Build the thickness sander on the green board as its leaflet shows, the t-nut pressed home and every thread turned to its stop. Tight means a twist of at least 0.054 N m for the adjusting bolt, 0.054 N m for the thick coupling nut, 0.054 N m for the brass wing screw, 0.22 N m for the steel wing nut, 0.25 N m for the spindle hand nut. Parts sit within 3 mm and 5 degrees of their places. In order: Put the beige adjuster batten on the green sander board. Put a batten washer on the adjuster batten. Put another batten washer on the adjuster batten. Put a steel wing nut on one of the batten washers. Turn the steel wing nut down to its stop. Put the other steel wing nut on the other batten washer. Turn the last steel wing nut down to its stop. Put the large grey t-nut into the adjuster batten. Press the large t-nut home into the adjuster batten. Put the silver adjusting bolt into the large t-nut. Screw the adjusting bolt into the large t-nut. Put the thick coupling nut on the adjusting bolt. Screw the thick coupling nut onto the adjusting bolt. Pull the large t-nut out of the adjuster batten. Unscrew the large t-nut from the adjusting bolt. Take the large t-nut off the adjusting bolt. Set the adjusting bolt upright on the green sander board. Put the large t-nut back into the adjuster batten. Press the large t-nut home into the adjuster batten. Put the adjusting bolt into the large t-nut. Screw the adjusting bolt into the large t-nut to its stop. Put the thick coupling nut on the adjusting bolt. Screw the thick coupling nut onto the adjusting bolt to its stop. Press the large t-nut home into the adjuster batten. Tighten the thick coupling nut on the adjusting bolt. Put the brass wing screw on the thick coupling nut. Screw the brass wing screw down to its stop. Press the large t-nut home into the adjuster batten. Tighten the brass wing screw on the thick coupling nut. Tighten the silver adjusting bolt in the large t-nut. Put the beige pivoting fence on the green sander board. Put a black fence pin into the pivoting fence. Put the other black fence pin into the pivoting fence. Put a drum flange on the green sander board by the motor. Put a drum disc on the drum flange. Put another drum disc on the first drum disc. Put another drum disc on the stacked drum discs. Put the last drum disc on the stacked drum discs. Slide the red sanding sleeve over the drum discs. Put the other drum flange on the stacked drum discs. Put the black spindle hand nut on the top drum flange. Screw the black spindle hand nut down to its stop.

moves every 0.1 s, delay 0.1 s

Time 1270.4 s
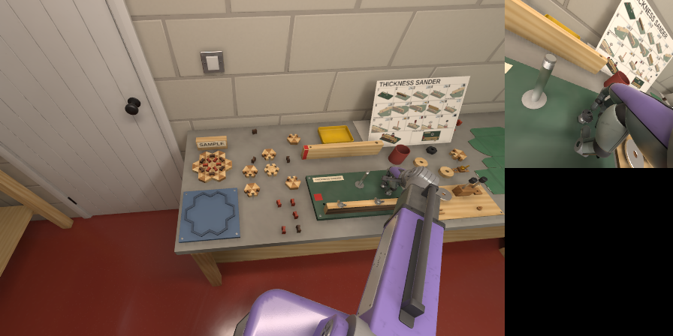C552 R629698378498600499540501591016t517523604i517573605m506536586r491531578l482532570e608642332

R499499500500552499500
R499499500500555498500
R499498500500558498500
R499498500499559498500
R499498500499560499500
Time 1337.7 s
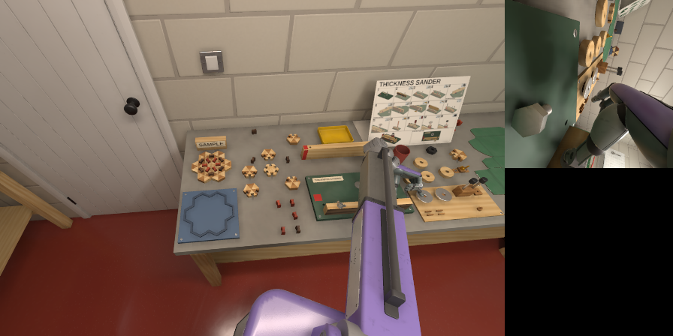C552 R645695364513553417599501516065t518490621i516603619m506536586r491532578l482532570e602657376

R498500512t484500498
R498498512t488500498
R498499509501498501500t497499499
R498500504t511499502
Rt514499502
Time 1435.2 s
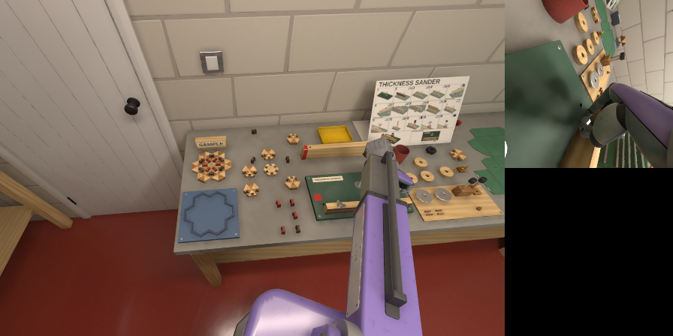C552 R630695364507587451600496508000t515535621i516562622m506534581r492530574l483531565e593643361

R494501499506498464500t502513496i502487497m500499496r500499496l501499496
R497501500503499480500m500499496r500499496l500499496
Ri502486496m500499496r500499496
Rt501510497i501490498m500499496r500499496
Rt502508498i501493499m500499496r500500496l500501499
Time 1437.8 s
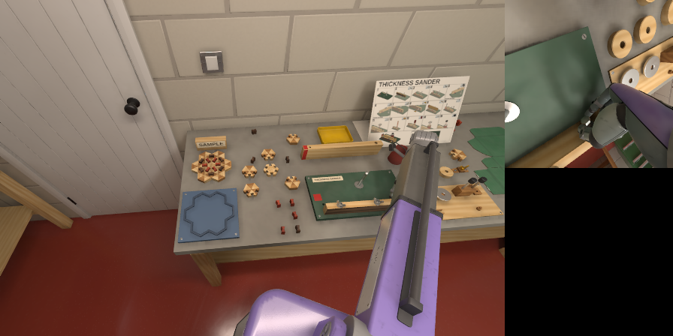C552 R631695365444559441570572506003t515532622i516564622m507536587r491531578l482532570e627640368

R497497499502500474500t501508497i501492499m500498496r500499496l501499497
R494496499504501461500t500501500i500501500m499500500r500500499l500500501
R492496498507501456500t500497501i500501500r500500501
R492497498509501455500t500501500i499500500m500501502r500500501l500501502
R492499497509500454500t501508498i501493499m501499497r500499496l501500498
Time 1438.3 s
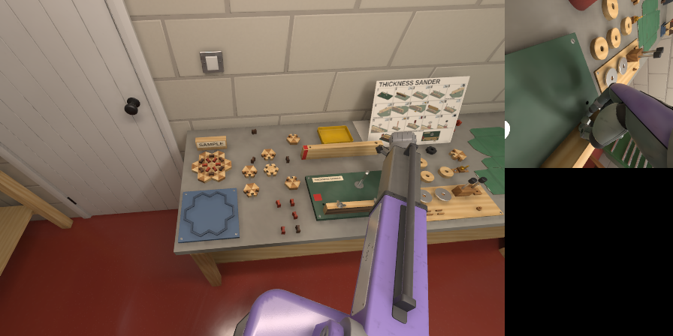C552 R630695365475580445594534507003t515532621i516565623m506536586r491531578l482532569e607639365

R493500498509499454500t501513496i501488498m501498496l501499496
R493501498508498454500m500498496l502499496
R494501499507498463500t502514496i502487497m500498496r500499496l502499496
Rm500498496r500499496l501500496
R499500500501500494500m500499496r500499496l501499496
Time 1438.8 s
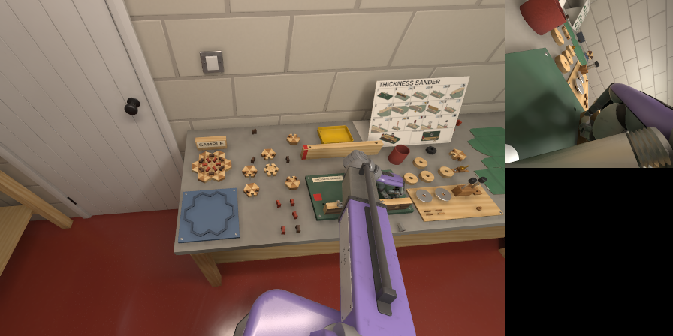C552 R630695364538582457592461508000t515535621i516562622m507534582r492530574l483531565e578655357

R500500500500500499500t502512496i502489497m500499496r500499496l501499496
Rt502509497i501492498m500499496r500499496
Rt501506498i500495499l500500499
Rt500502500i500498500m500500501r500500501l500501501
R501499500499500504500t500499500i500499500m500501503r500501502
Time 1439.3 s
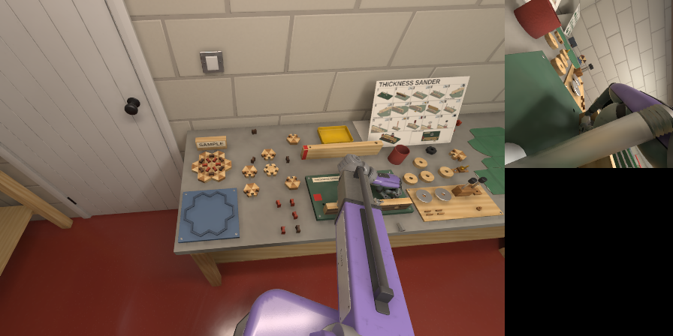C552 R629695364543580458589456507000t515535621i516563622m507532575r492528569l484530559e576657357

R504498499496501521500i500499500l500500502
R507498500493501539500t500499500i501500500
R509498500491501550500t500499500i501500500
R509499501490500552500t500497500i500502500
R508500501491499553500t500493499i499505500m500501502r500500502l500500503
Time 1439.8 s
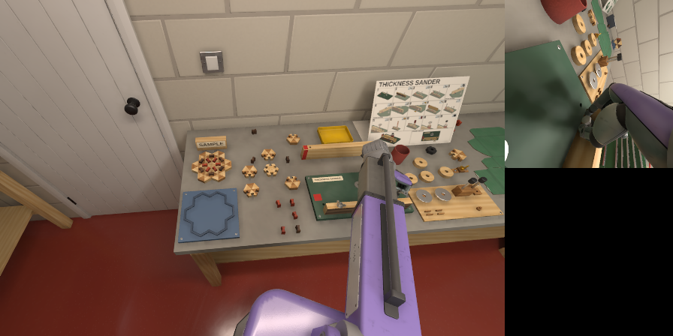C552 R630695364497586449599508508001t515532622i516565623m507533578r492529571l483530561e591645361

R508501501493499551500t501493499m500502505r500501503l499501504
R506500500496500534500t500496500i499503500m500502506l499501504
Rt500499501r499501503
R500498499500500503500m500501503r499501504l500502506
Rm499501502
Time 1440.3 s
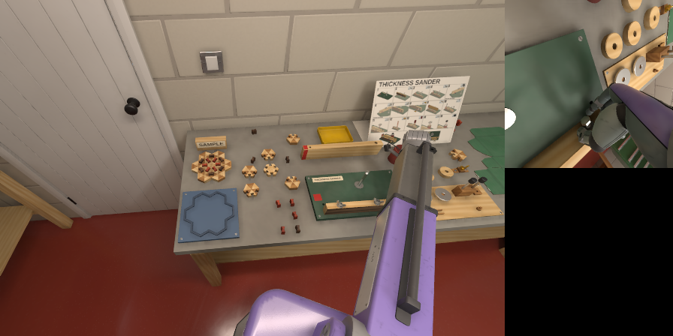C552 R631695365453567442579561506011t515526622i515569623m507535585r491531575l482531566e621639367

R500499499l500501502
Rl500500502
Ri500499500
hold
hold
Rl500501501
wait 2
R501501499499500507500t500504500i500497500
R502501499499501514500t500506500i500496500
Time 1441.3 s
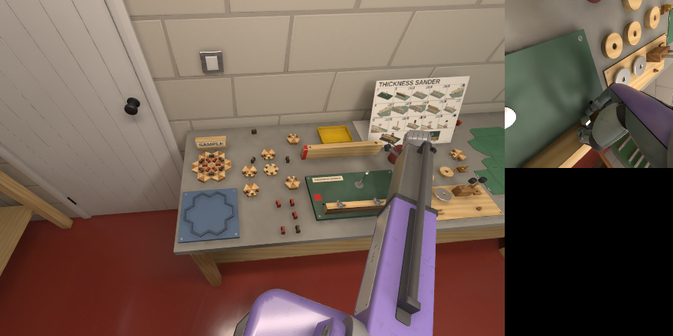C552 R631695365453566442578562507011t515526622i515568623m506536586r491531579l482532570e621639367

R502501499499501512500i500496500
Rt500505500i501496500
Rt500504499i500496500l501500500
R499499499500500497500t501508497i501491498m501499497r500499496l501499498
R498498499501500482500t501512495i502487497m501498496l501499496
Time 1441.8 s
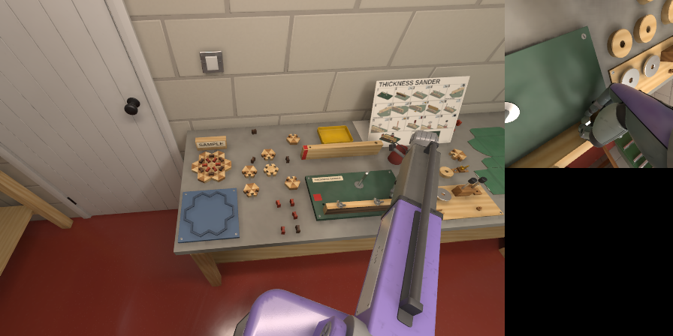C552 R631695365444559442570572505001t515533622i516563622m506536586r491531579l482532570e628640368

R495496498503500467500t501513496i502487497m501498496r500499496l502499496
R493495498505500457500t502514495m500498496r500499496l502499496
R493496498507500455500t502512496m500498496r500499496l502500496
R492498498509500455500t501509497i501490498m500499496r500499496l501499496
R492499497510500455500t501507498i501493499m500499496r500499496l501499496
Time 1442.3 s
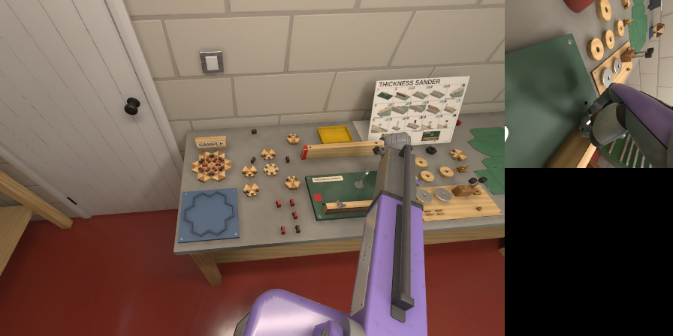C552 R630695364482582446596526507000t515535621i516561622m507533580r491530574l484531564e603640364

R492500498509499455500t501505499i501495499m500499496r500499496l500500497
R492501498507498457500t501503499i501497499m500500497r500499496l500501499
R495501499504498472500t500502499i500497499m500501500r500500497l500501502
R498500499502499488500m500501502r500501499l500501504
Rt501505498i501492498m500501502r500501500
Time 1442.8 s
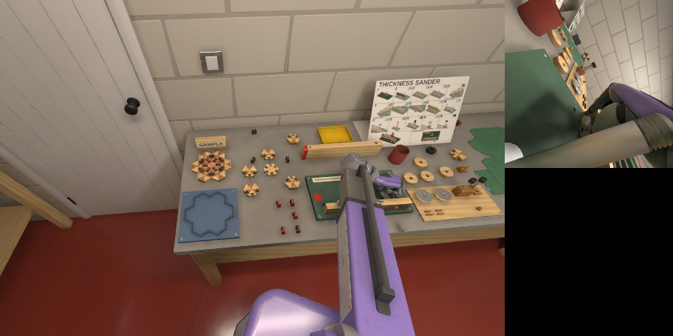C552 R629695364541581457591458508000t515534621i516563622m507532575r491529569l483531560e577657357

Rt502510497i502488497m500500499r500500498l500500501
Rt501512496i502486497m500500497r500499496l500500498
Rt501506499i501493499m500500498r500500498l500500499
Rt500499500i500501500m500500501r500500501l500500501
R502499500498501511500
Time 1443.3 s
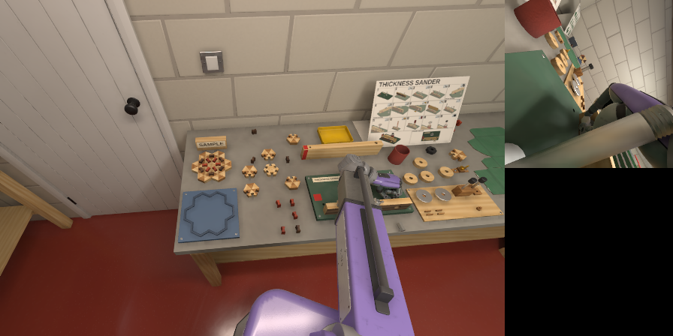C552 R629695364543580457590456508000t515534622i516562622m507533575r492529569l483531560e576657357

R505499500495501530500t500499500i500501500m500500502
R508498500492501546500t500498500i500501500
R509498501490501552500t500498500
R509499501490500554500t500494500i499504500m500500501
R508501501492499553500t500493500i499505500m500501505r500501503l500500504
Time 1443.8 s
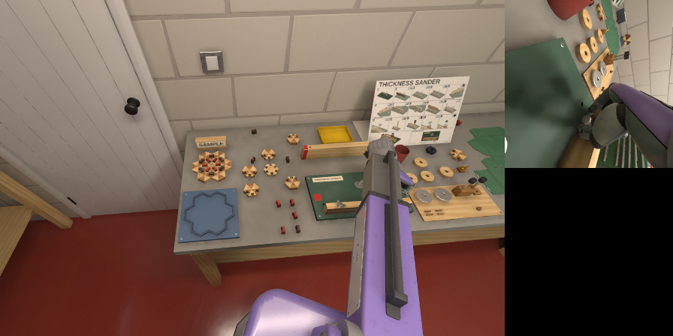C552 R630695364489584447598518507002t515531622i516565623m507533577r492529570l483531561e595643362

R506500501495499542500t500495500i499504500m500502507l500500505
R504499500498500523500m499502507r500501503l500500505
R501499499m500501503r500501503l500500504
Rm500501503r500501503l500501503
Rm500501502r500501503
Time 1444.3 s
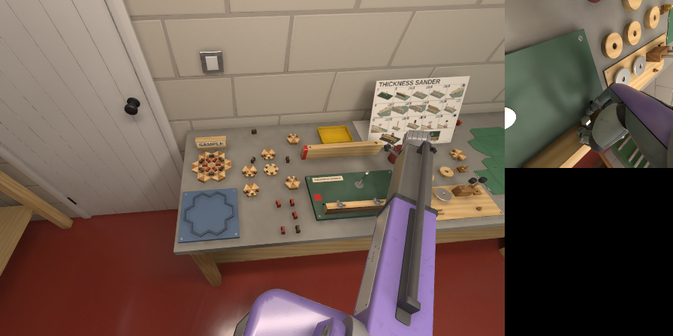C552 R631695365453567442579561506011t515526621i515570623m507535585r492531575l482531567e621639367

R501500499500500501500t500501500l500502503
R501500499499500508500t500504501i500497500
R502500499499500514500i501493500
R502500499499500511500t500504500i501496500l500500501
R501500499t500505500i501496500
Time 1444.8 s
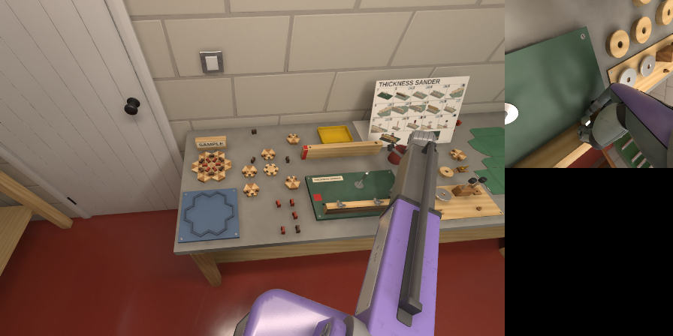C552 R631695364445560441571570506006t515529622i515565623m506536587r492531578l482533570e625640368

Rt500503499i500498500
R499499499500500497500t501507498i501493499m500500498r500499498l501500499
R498498499501500483500t500502500i500498500m500501500r499500500l500500501
R495496499503500467500t500504499i500496499m499500500r500500499l500500501
R493495498506501458500t501509497i501492498m500499497r500499497l501500498
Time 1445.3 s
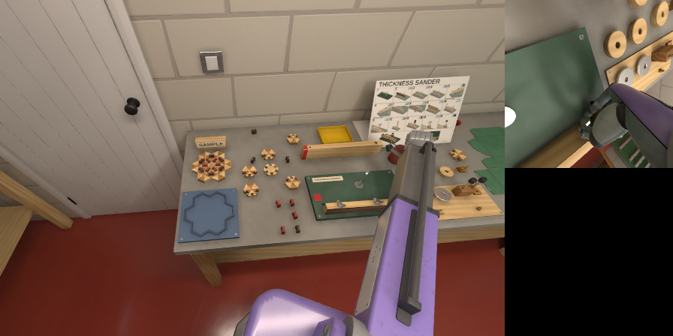C552 R631695364453567442579561506002t515532622i516562622m506536586r491531578l482532570e623640368

R492496498508501455500t502514495i502487497m500498496r500499496l502499496
R492498498509500454500t502512496m501498496r500499496
R492499498509499454500m500498496r500499496l502499496
R492500498509499455500t501510496i501489497m500499496r500499496l501499496
R492501498508498458500t501507497i501492498m500499496r500499496l501499496
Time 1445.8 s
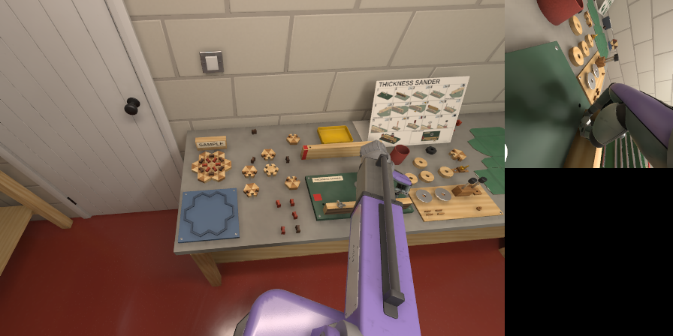C552 R630695364515587453599487508000t515534621i516561622m506534581r492530574l483531565e590645360

R495501499505498472500t501505499i501495499m500499496r500499496l501500496
Rt501503499i501497499m501499496r500499496l501500498
R499500500500500497500t501504499i501494499l500501499
Rm500500498r500500497
hold
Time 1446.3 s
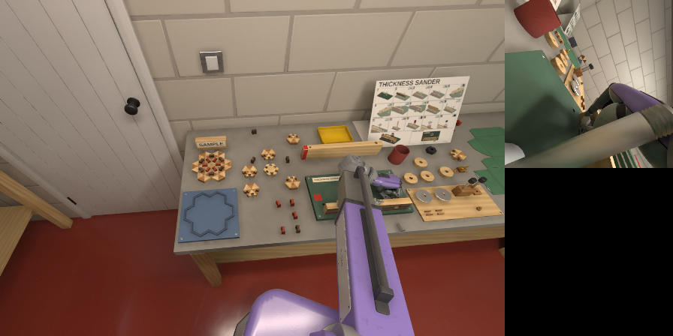C552 R629695364543580457589456508000t515534621i516562622m507533575r492529569l483531560e576658357

Rt500502499i500497499r500500499
Rt500499500i501500500m500500501r500500501l500499500
R502499499498501512500i500501500
R505498499495502531500t500499500
R508498500492502546500t500498500i499500500
R509498501491500552500
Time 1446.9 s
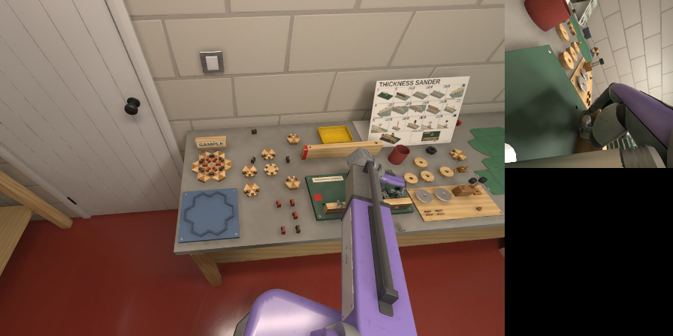C552 R630695364520586453598481507001t515533621i516564623m507533575r492529569l483530560e582652358

R509499502491499554500t500495500i500504500l501500501
R508501501492499554500t500495500i500505500m500501503r500501503l500500502
R506501501495499542500l500502508
R504500500497500523500t500498501i499502500m500501503r500501503
R501498499499500507500m500501503r499501503l500501504
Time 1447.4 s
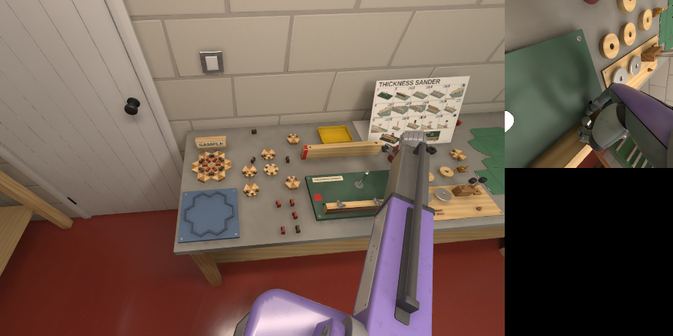C552 R631695364455568442580559507009t515527621i515569623m507534578r492530572l483531564e618639367

Ri500499500m500501503r499501503l500501502
Rm500501503r499501503l500501502
Rm500501503r500501503l500501502
Rm499502506l500501502
R500500499500500504500t500504500i500495500l500500503
R501501499499500512500t500506499i500494499
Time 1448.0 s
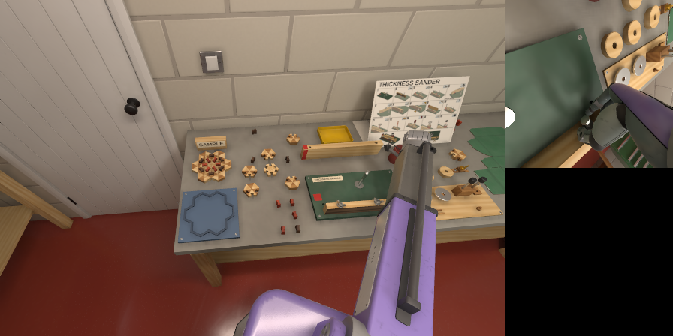C552 R631695364453566442579561506010t515527622i515568623m507535584r491531578l482532568e621639367

R502501499499501513500i500494499m500500501l500500502
Rt500502499i500498500
R500499499500500502500t501505498i501495499m500499498r500499497l500500499
Rt501510497i501490498m500498496r500499496l501499496
R499498499501500491500t502511496i502488497m500498496r500499496l502499496
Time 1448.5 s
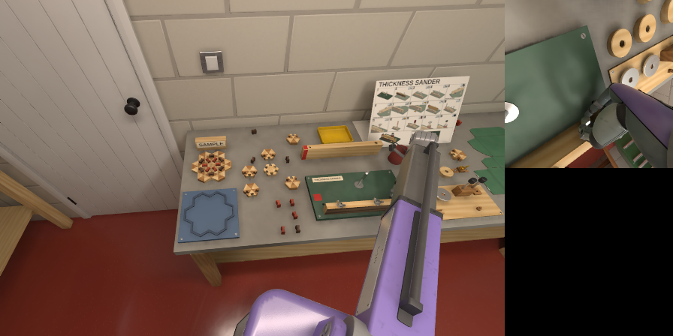C552 R631695364444559442570571505002t515533621i516563622m506536587r491532578l482532570e627640368

R496497499502500474500t501510497m501498496r500499496l502500496
R494496499504500461500t501512496i502487496m501498496r500499496l502500496
R493496498506501456500i502488497m500499496r500499496l501499496
R493497498508501455500m500499496r500499496l501499496
R492498498510500454500m500499496r500499496l500499496
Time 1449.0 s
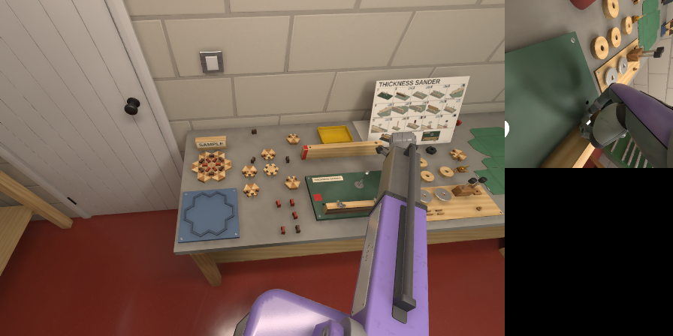C552 R630695364475579445594535507000t515534621i516561622m507533580r492530573l484531563e607639365

R492500498509499455500m500499496r500499496
R492501498508498454500t502511497m500499496r500499496l500500498
R494501499506498464500t502509497i501489497m500499496r500499496l500501498
R496501499504498480500t502509498m500500496r500500496
Rt501507498i501490498
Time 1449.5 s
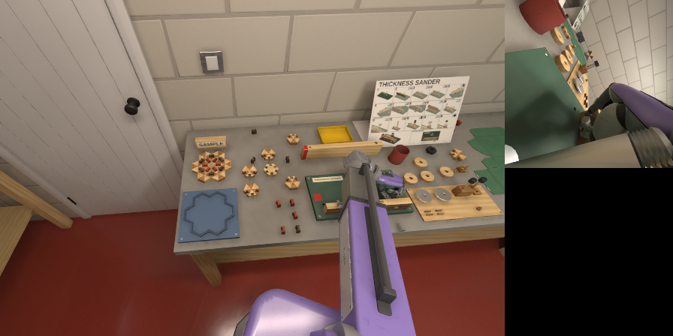C552 R629695364538582457592461508000t515535621i516562622m507532574r492528567l483530558e578655357

R500500500500500499500t501510497i502487497m500501498r500500497
Ri502486496m500501498r500500497
Rt501508497i501489497m500500499r500500498
Rt501503499i501497499m500500501r500501500
R500499499499500504500t501500500i500501500r500500501
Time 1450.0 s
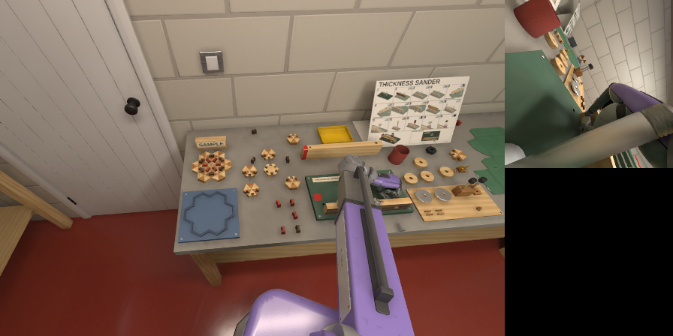C552 R629695364543580458589456507000t515535621i516562622m507533570r492528564l483531557e576658357

R503498499496501521500t501499500
R507498500493502539500t500499500i499500500
R509498501491501550500t500498500i499500500
R509499501490500553500t500496500i500502500
R509500501491499554500t500493500i500504500m500500504r500500503l500500503
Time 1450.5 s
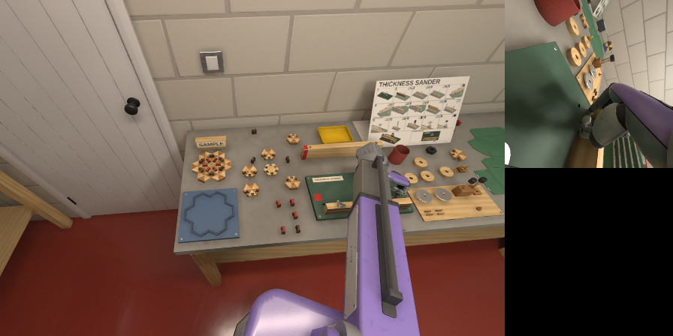C552 R630695364505586450600498508001t515533621i515565623m507533571r492528566l483531557e591645361

R508501501493499551500m500500506r499501506l499500505
R506500500497500533500m500500508l499501509
R502499499499500514500m500503510r500500505l500501506
Rr500501503l500501504
R500499499t500500501r500501503l500501502
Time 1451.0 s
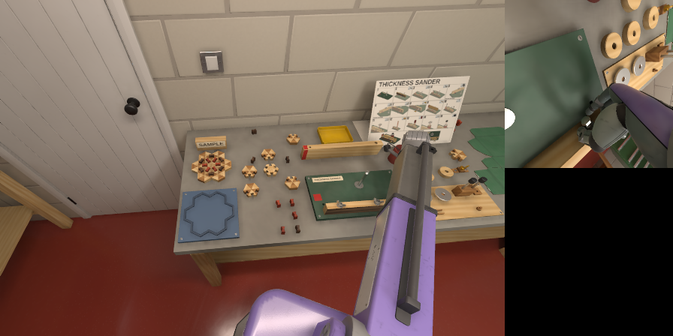C552 R631695364453567442579561507010t515526621i515569623m507533580r492529573l482531565e620639367

Rm499501503r500501503l500501502
Rm499501502r500501503l500501502
R500499499500500502500t500502500i500502500l500500504
R501500499499500508500t500505500i500499500
R502501499499501514500t500505500i500495500
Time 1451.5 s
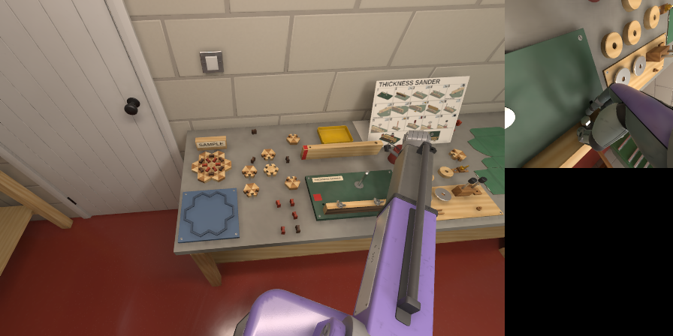C552 R631695364453566442578562507011t515526622i515570623m506536586r492531577l482532568e621639367

R502501499499501511500t500505500i500492500
Rt500503499i500501500
Rt500508498i500497500m500499498r500500498l501500499
R499498499500500497500t500502500i500499500m500500501r500501500l500500501
R498498499501500483500t500499500i500498500m500500501
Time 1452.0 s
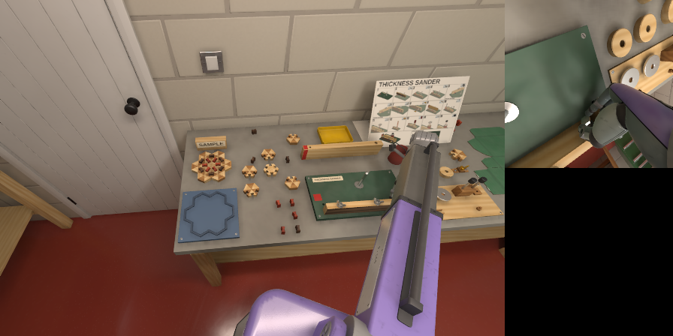C552 R631695364444559442570572505003t515533622i515566623m506536586r492531578l482532570e628640368

R496497499503500467500t500503498i500496499m501500500l500500501
R493496498505500457500t501509496i501491498m501499496r500499496l501500497
R492496498507500454500t502513495i502488497m500498496l502499496
R492498498509500454500t502511496m500498496r500499496
R492499498510499455500m500498496r500499496l502500496
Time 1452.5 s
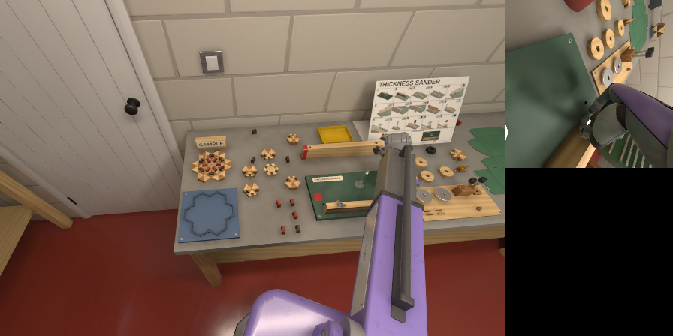C552 R630695364481582446596527507000t515534621i516562622m507535584r492531575l482532568e603640364

R493500498509499455500t501510497m500498496r500499496l502500496
R493501499508498457500m500499496r500499496l501499496
R495501500505498471500m500499496r500499496l501499496
Rm500499496r500499496l500499496
Rt502509497i502488497m500499496r500499496
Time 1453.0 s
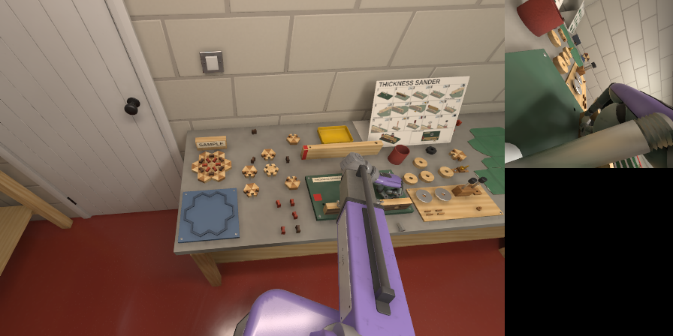C552 R629695364541581457590458508000t515535621i516562622m507533578r492529570l484530562e577657357

Rm500499496r500499496l500500498
Rr500500496l501501499
Rt501505499i500494499m500500499r500500499
Rt499500500i499500500m500500502r500500502l500500501
R502499499498501511500t500499500r500500502
R505498499495502530500i501500500
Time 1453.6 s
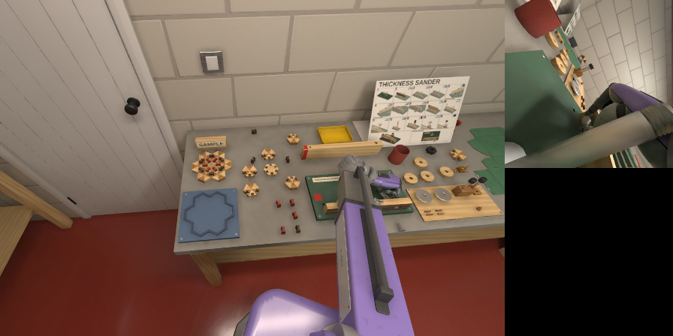C552 R629695364542580457590457508000t514534621i516564622m507531574r493528567l483530558e576658357

R508498500492502546500t501499500i501500500
R509498501490500552500t500498500i500501500
R509499501490499553500t500494500i500505500m500501501r500500501l500500501
R508500501492499554500t500489500i499509500m500502505r499501504l500501506
R507500501495500543500m500502506r499501506l500501505
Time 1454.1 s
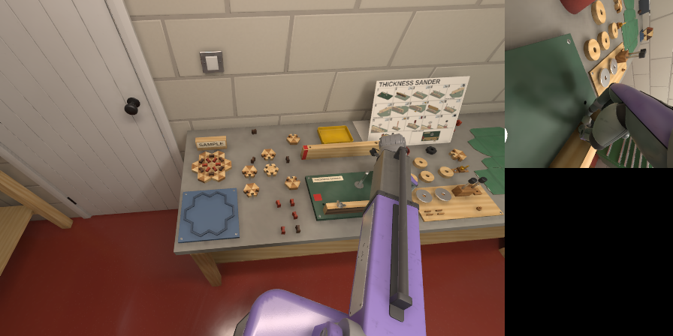C552 R630695364475579444593535507005t515530621i516567623m507532576r493529568l483530559e603640364

R504500500498500524500t500495501i499504500m500501505r499502506l499502509
Rm500501505r499502505
Rm500501503r500501503l500501505
Rm500501503r500501502
Rm500501502l500501502
Rm499501502
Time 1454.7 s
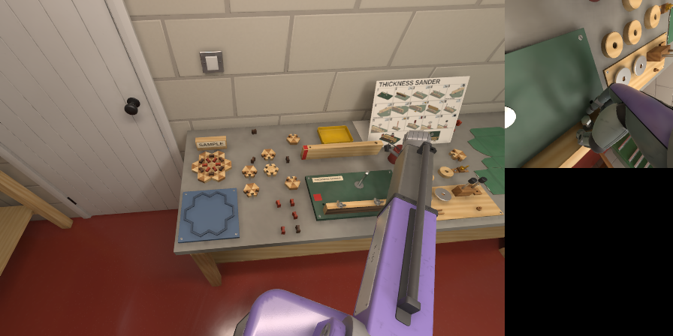C552 R631695364453566442579562506016t515523622i515572623m507535585r491532578l482532569e621639367

R501499499500500504500t500504500i500494500m499502502
R502500499499500511500t500508500i500493500
R502501499499500513500t500510500i500493500m500501501
R501500500499500508500t501505500i501495500
R500499499t501504500i501495500
Rt501504498i501495499m500500499r500499499
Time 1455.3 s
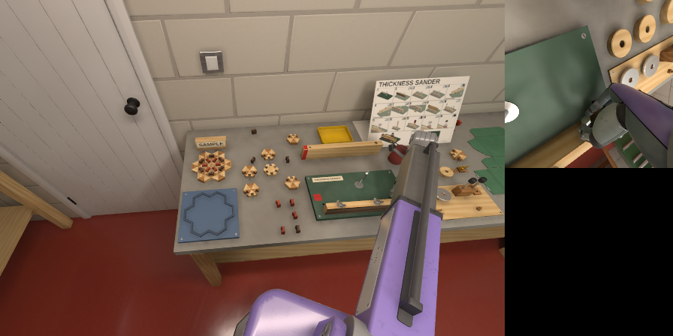C552 R631695364444559441570571506004t515531622i515565623m506536587r491532578l482532570e627640368

Rt501509497i501491498m500499496r500499496l501499497
R500499499500500499500t501512495i502486496m500498496l502499496
R499498499501500490500t501511496i502487497m500498496r500499496
R497497499502500474500m501498496r500499496l502500496
R494496499504500462500m501498496r500499496l501499496
R492496498506501456500t501510497i501490498m500499496r500499496l501499496
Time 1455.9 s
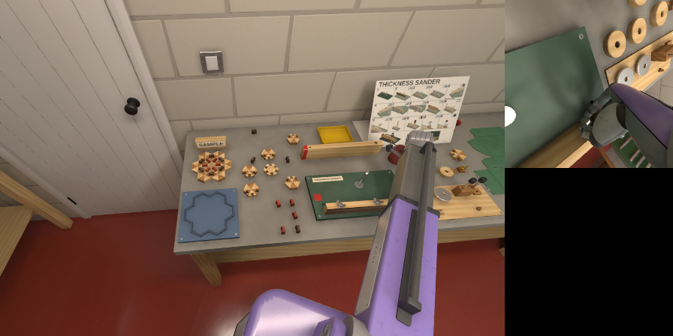C552 R631695364454567442580560506000t515534621i516561622m506534582r492530574l483531565e620639367

R492497498508501455500t501507498i501493499m500499496r500499496l501499496
R492498498510500455500t501505499i500495499m500499496r500499496l501500497
R492500498510499455500t500503499i500497499m500499496r500499496
R492501498508498455500t501503499i500498499m500500498r500500497l500501500
R494502499506498464500m500501500l500501502
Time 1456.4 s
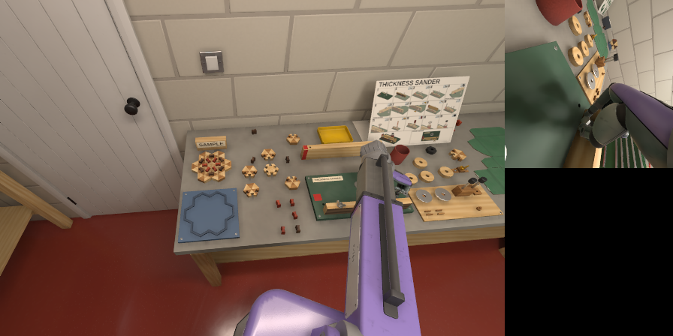C552 R630695364515587453599487507000t515534621i516562622m507532575r492529569l484530559e587647359

R496501499503499480500t501506498i501493498
Rt501509497i502488497m500500499r500500497l500500501
Rt501510497i502487497m500500497l501500499
Rm500500496r500500496l501500498
Rt501507498i501490498m500500498r500500498l500500499
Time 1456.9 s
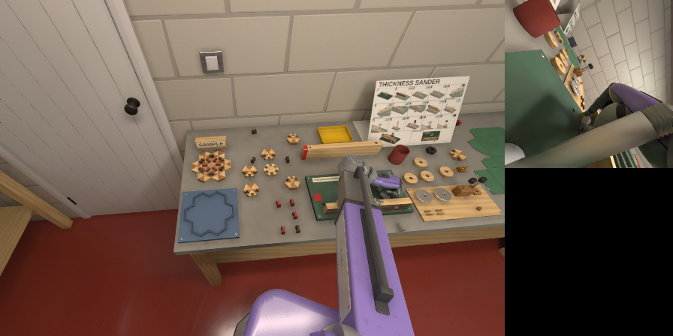C552 R629695364543580457589456507000t515535621i516562622m507533574r492529567l483531559e576658357

Rt500502499i500497499m500500501r500500501l500500501
R500499499499500504500t500499500i500501500m500500502
R503499499497501521500i500501500m500500502
R507498500494502539500t500499500i500501500l500500501
R509498501491501550500t500498500m500500501
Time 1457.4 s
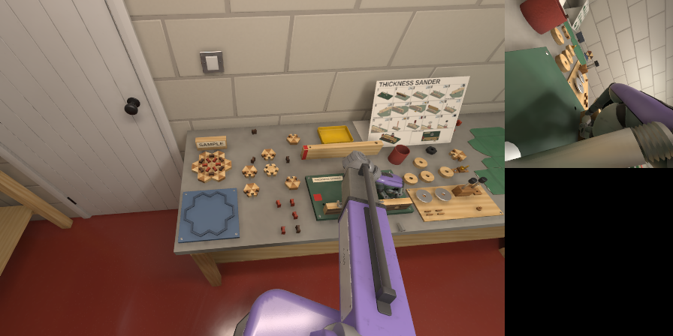C552 R630695364528585455596473508000t515534621i516564623m507533574r492529567l483531559e579654357

R509499501490500553500t500496500i500502500
R508500501491499554500t500491500i500507500m500501503r500500503l500500502
R508500501493499550500i500508500m500500506r499502505
R506499500496499533500m500501506r499502505l500500506
R503499499499500514500t500498501i500502500m500501503r499502507l500501507
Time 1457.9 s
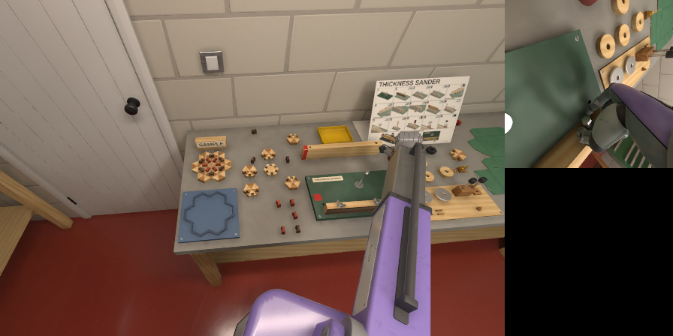C552 R631695364457569442582556507012t515525621i515571623m507533579r492530571l482531561e615639366

Rt500499501m500501503r500500505l500502505
Rm500501503r500500504l500502504
hold
Rm499501503l500500503
R500500499500500502500t500503500i499496500m499502504r500501500
R501500499499500508500t500506500i500493500l500500502
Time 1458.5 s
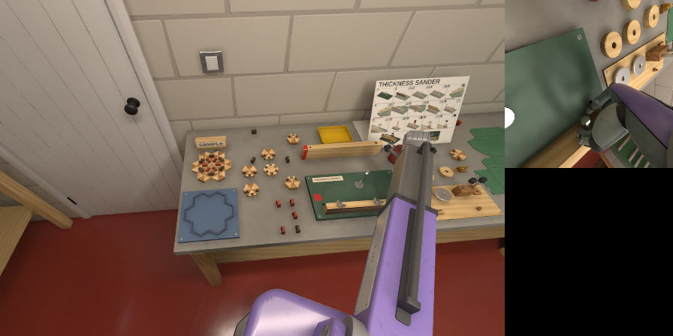C552 R631695364453567442579561506015t515523622i515572623m506535584r491531578l482533569e621639367

R502501499499500514500m500501502
R502500500499500511500t500505500i501494500
Rt500505500i500495500
Rt500505500
Rt500504498i500496499m500499499r500499499
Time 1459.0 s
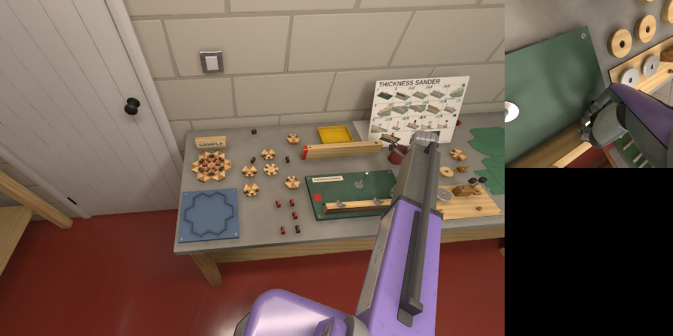C552 R631695364444559441570572505003t515531622i516563622m506537587r491532578l482532570e627640368

Rt501507497i502491498m500498496r500499496l501499497
R499499499500500495500t501511495i502486496l501499496
R497498498502500477500i502487497m500498496r500499496l502499496
R493496498505501456500m501498496r500499496l502499496
R491495498508501444500t502512496i502490497m501498496r500499496l501500496
R490497497511500440500m500499496r500499496l501499496
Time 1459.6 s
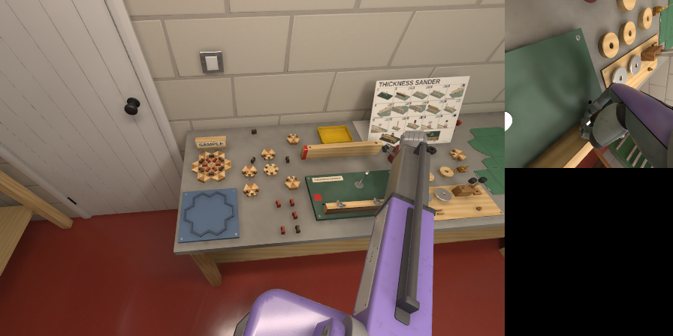C552 R631695364463574443587548506000t515533621i516560622m506534582r492530574l483531565e614639366

R489500497511499440500t502510497m500499496r500499496l501499496
R490501498511498443500t502509498i501491498m500499496r500499496l501500496
R493501499507498462500t501508498m500499496r500499496
Ri501491498m500499496r500499496
Rt501506498i501492498m500500496r500500496l500500498
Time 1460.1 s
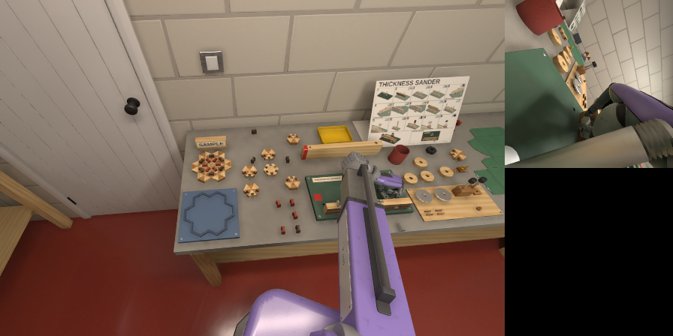C552 R630695364540581457591459507000t515534621i516561622m507532575r492529569l484531559e577656357

R499500500500500499500t501504499i500494499l500500499
Rt501503499i500495499m500501498l500500501
Ri500495499m500501500r500501498l500500502
R500500499t501501500i501497500m500500501r500500499l500500501
R500500499500500501500t500500501i500499500m500499501r500499500l500500499
R502499499498500512500t500499500i501500500r500499500
